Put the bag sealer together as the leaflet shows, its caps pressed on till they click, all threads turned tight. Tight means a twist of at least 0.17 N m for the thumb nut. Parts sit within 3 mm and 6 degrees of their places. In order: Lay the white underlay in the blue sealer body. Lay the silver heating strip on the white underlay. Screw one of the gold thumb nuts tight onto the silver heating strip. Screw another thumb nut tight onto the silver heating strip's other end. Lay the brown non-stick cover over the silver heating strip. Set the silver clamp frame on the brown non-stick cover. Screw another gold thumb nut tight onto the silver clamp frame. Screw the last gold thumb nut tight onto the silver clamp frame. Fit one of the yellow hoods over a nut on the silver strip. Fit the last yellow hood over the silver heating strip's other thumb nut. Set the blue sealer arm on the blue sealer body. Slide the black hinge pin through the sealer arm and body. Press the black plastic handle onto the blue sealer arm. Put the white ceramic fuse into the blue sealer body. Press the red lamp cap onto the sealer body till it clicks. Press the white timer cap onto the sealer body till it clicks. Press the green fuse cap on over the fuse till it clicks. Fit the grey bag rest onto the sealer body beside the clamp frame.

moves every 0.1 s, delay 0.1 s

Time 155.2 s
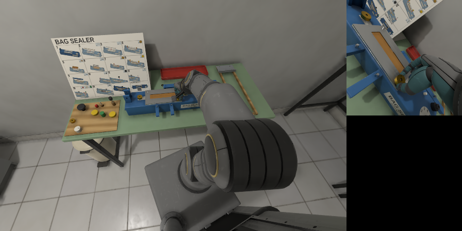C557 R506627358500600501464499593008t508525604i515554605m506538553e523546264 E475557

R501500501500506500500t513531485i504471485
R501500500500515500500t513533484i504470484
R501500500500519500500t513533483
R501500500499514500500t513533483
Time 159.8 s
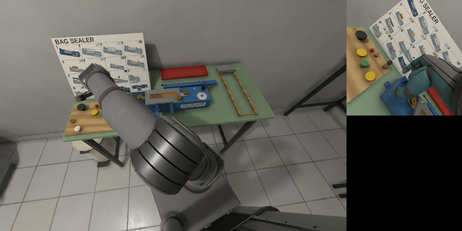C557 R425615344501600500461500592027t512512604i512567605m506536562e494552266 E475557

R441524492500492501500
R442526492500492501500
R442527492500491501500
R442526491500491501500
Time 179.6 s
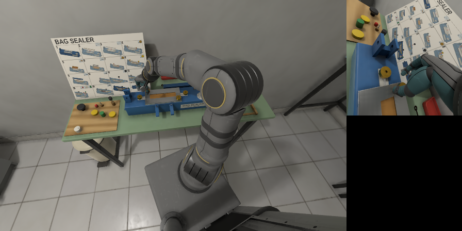C557 R463626366500600500422500563016t514518605i513559606m505536562e526547293 E475557

R521501495500498500500t500502500
R515502508499498500500t498499500
R511501515499498500500
R514500517499498500500
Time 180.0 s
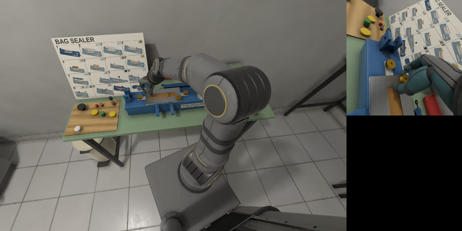C557 R469626367500600500420500560018t514520605i514565606m505536562e527547292 E475557

R517501516i499495499
R510500516500498500500t499500500i499491499
R493500519i500490499
R480500517500498500500i500495499
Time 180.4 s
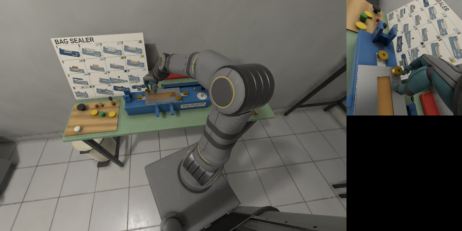C557 R470626373500600500419500559015t513519605i513558605m505536562e530549297 E475557

R479501505500498500500i500499500
R486501493i500502500
R490500486501498500500
R489500485500498500500
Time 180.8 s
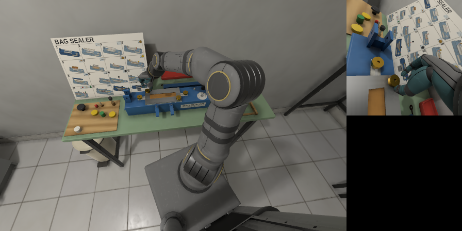C557 R465627371500600500418500557018t507516604i513559605m505536562e529550300 E475557

R486500484500498500500t506502500
R492499483500498500500t508505500
R507498481500498500500t508508499
R521499486500498500500
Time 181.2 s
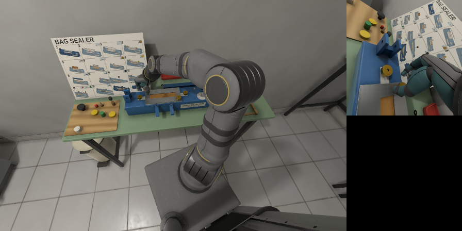C557 R463626366500600500416500555016t514519605i513559605m505536562e528548295 E475557

R522500497500498500500t500501500
R514501509t498499500
R510501515499498500500
R510501516
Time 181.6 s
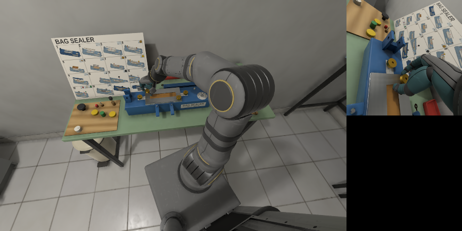C557 R468626366500600500415500553017t514520604i514563606m505536562e530548294 E475557

Rt499500500i499495499
R505501505500500500500i499491499
Ri500490499
Ri500489499
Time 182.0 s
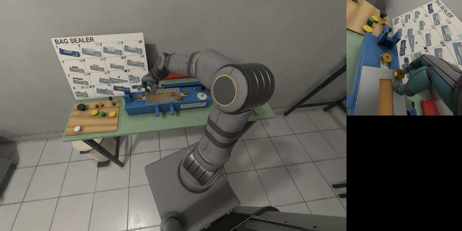C557 R470626369500600500415500552018t513519604i512565606m505536562e532549296 E475557

Ri501489499
Ri501488499
hold
Ri502487498
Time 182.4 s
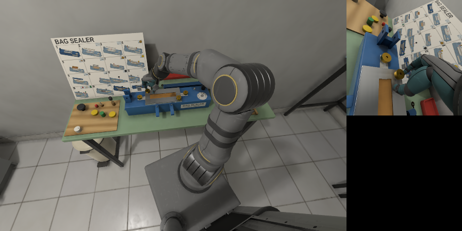C557 R470626369500600500415499552017t513519604i511563606m505536562e532549296 E475557

R502500499i502487498
R506500503i503486497
R509500508500498500500i503486497
R498500514i503485497
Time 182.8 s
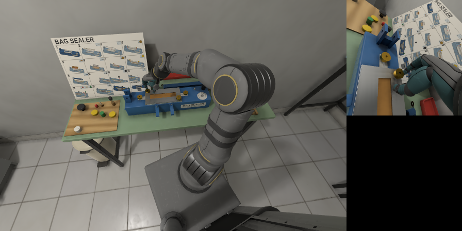C557 R471626370500600500415499552015t513519604i513559605m505536562e532549297 E475557

R483500517500497500500
R476500509i500495499
R482501497500498499500i499505501
R490500487500498500500i498509502
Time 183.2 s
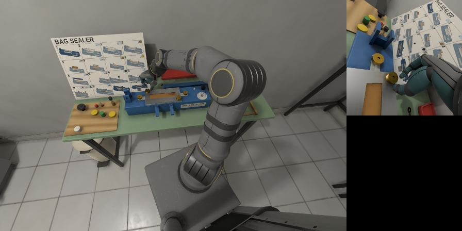C557 R466627373500600500413500550010t512519604i514549603m505536562e531551303 E475557

R492500484500498500500i499510502
R489500483500498500500
R488500483500498500500t506504500
R501499482t507507500
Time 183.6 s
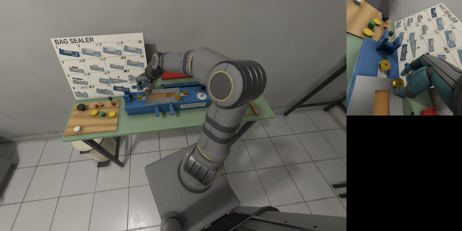C557 R462627368500600500412500547021t510513605i513559605m505536562e530550300 E475557

R518499484500498500500t506509500
R524500493499498500500t501503500
R518501505499498500500t499500500
R509501514499498500500
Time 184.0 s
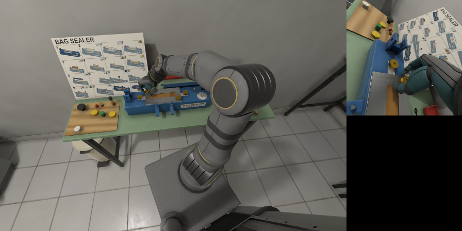C557 R468626365500600500411500545014t514521605i514559605m505536562e531548295 E475557

R508500518500498500500i499500500
R512500519t499499500
R514501520500499500500i498495499
R500501519500499500500i498491499
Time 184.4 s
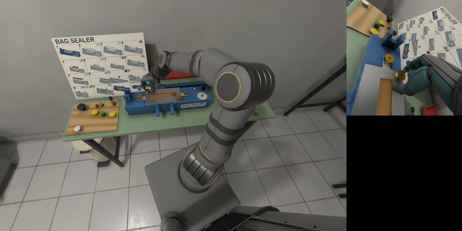C557 R471626370500600500410500543018t513520604i512565606m505536562e534550300 E475557

R482500516500498500500i500491499
R475500507500498500500i500498500
R483500495500498500500
R491500486501498500500i500501500
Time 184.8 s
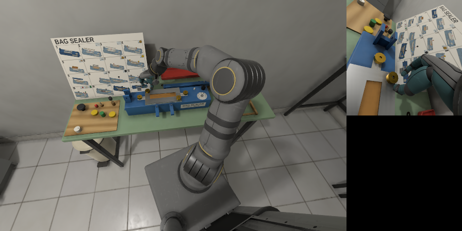C557 R465627373500600500409500541015t510519604i513558605m505536562e533553305 E475557

R494499483501498500500
R491500482500498500500
R489500481499498500500t509501500
R495500482499498500500t513503501
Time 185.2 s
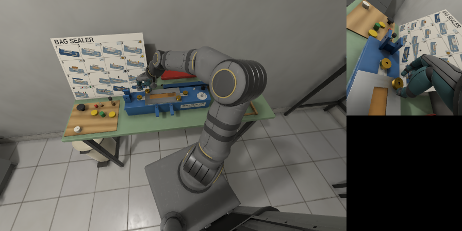C557 R463627368500600500408500538022t506513604i513559605m505536562e532551302 E475557

R506499488500498500500t512508500
R515499502500498500500t503504500
R515499513500498500500t498501500
R509500515
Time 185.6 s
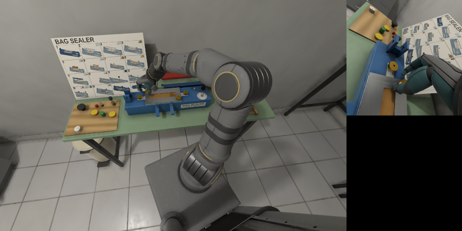C557 R466626367500600500407500536015t515520605i513559605m505536562e533551301 E475557

hold
R501500503
hold
hold
hold
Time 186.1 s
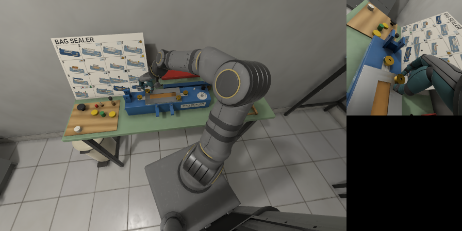C557 R467627369500600500407500536014t513520605i513559605m505536562e534551303 E475557

Rt499502500i500498500
Rt499505500i500496500
Ri500496500
Rt500505500i500498500
Rt500501500
Rt501509497i501490497m500501499
Rt502519493i503480493m500500498
Rt503526489i504473489m500500497
R500500500500501500500
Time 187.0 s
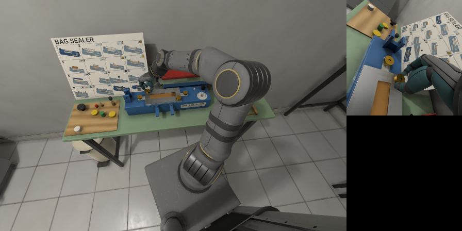C557 R467627369500600500407500536008t512525604i513556605m505536560e534551303 E475557

R500499500500510500500m500500497
R500499500500522500500
R500500500500531500500m501500497
R500500500500534500500
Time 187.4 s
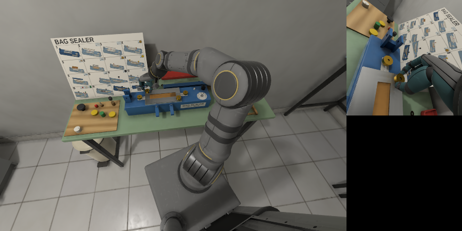C557 R467627369500600500413500550007t511526604i518555605m505536557e529549297 E475557

R500500500500535500500t507524490m500500497
R501500500500535499500
R501499500500535500500t512524490i499476489
R501499501500533500500m500501499
